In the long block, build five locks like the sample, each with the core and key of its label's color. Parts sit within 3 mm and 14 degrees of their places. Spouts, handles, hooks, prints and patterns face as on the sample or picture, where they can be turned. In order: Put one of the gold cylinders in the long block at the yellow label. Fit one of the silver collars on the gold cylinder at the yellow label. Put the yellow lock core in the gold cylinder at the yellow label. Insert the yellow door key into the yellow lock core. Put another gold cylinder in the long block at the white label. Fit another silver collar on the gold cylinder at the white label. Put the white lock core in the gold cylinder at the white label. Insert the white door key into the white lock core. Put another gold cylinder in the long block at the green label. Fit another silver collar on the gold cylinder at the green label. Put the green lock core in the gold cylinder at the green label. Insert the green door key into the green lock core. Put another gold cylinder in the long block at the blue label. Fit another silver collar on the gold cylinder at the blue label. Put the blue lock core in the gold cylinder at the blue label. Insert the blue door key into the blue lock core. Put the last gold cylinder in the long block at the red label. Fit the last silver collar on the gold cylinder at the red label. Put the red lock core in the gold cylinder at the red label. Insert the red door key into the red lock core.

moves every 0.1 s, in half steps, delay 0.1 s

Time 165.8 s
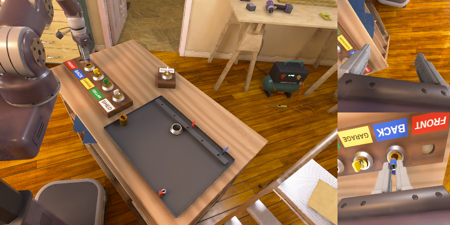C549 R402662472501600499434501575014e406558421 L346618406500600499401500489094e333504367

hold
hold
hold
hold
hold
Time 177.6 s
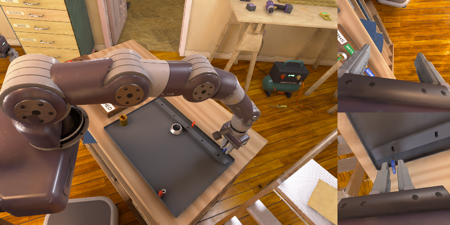C549 R568678350500600500446500584019e517576336 L371618377500600499401500489094e358504339

hold
hold
R497498500500500500481
hold
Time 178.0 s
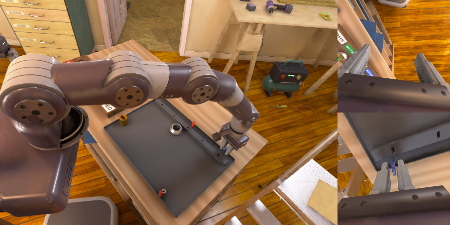C549 R568679350500600500446500584019e517577336 L371618377500600499401500489094e358504339

hold
hold
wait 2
R499482498
R499464498
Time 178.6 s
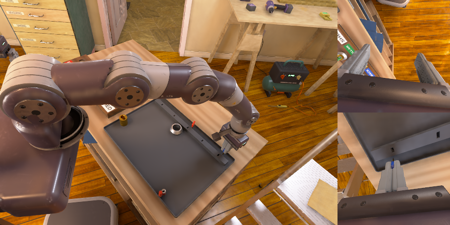C549 R568679351500600500446500584005e517577336 L371618377500600499401500489094e358504339

R499436498
R496418498
R497402500
R497400500
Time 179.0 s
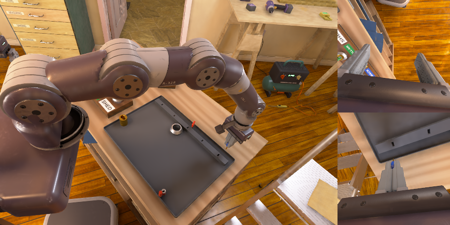C549 R568666350500600501446500584005e517565336 L371618377500600499401500489094e358504339

R496422498
R498448497
R499474498
hold
